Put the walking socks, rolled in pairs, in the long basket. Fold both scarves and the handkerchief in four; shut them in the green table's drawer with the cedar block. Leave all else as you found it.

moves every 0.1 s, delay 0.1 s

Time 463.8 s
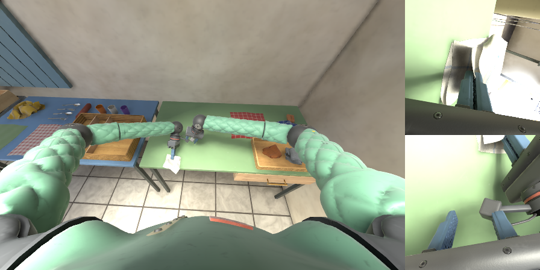C553 R479697387467594502406467505050e612621338 L449712361486567428487426434002e370612333 E500552

hold
L501499498500501500500
hold
hold
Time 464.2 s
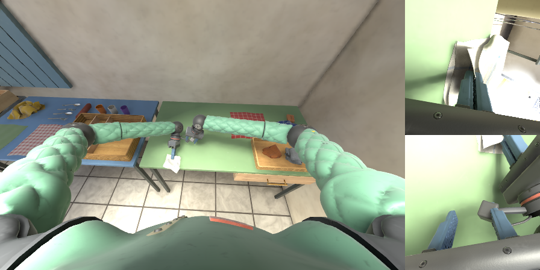C553 R479697387467594502406467505050e612621338 L449713361485567427487426435002e371612333 E500552

L501498499500500500510
R506497499 L501498499500500500507
R511496499 L501497499500500500514
R517494499
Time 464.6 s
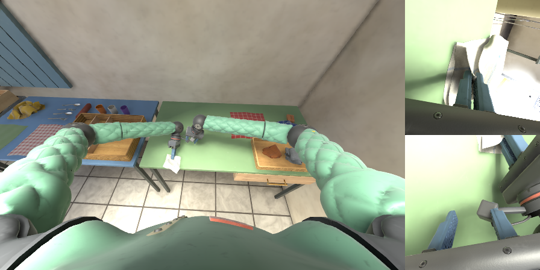C553 R480696387467594502406467505050e614620338 L449713361485567427487426435011e371612333 E500552

R521492499 L500496499500500500513
R524491499 L500496499
R523492499 L501496501
R514495499
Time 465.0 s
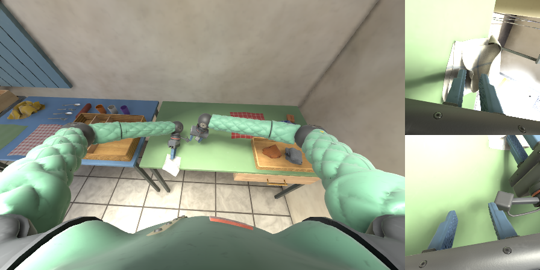C553 R489694387467594502406467505050e622617335 L448712361485567427487425435022e370611333 E500552

R505497499
hold
hold
hold
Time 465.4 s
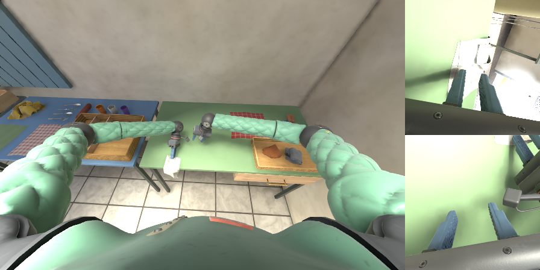C553 R491693387467594502406467504050e623617335 L448711362485567427487425435022e370611333 E500552

hold
R501499499
hold
hold
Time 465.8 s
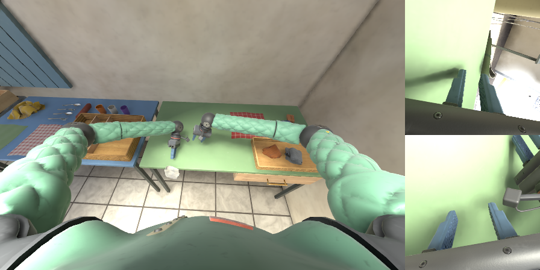C553 R491693387467594502406467505050e623617335 L449711362485567427487425435022e370611333 E500552

hold
hold
hold
hold
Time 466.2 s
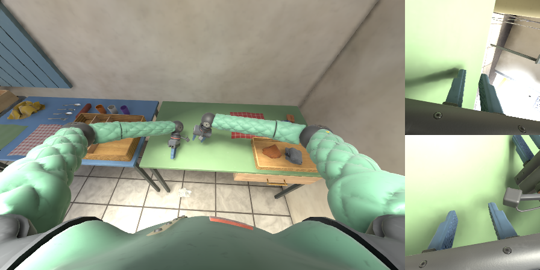C553 R491693387467594502406467505050e623617335 L449711362485567427487425435022e370611333 E500552

hold
hold
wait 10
R504497495499502499500 L501496498502500500500
R507496491499505498500e501497501 L501493497504499500503
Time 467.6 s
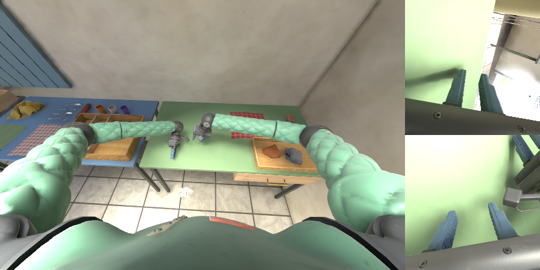C553 R491693387467595502406467505050e623617335 L449711362485567427487426435022e370611333 E500552

R511495487499507496500 L500491497506498499500
R514494483498509495500 L500490496508497499504
R517493479497512494500 L501487494510497499500
R518493477497513493500 L501486493511497499503
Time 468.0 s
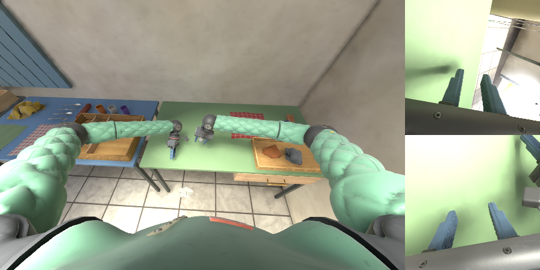C553 R497691380475597503405475520050e627615333 L449707360488575435488434425028e363608330 E500552

R518494477497513493500 L502487493511497498500
R518494477497514492500 L501488493511496498503
R517494477497513492500 L501489492510496499500
R516495477498513493500 L501490491510497499503
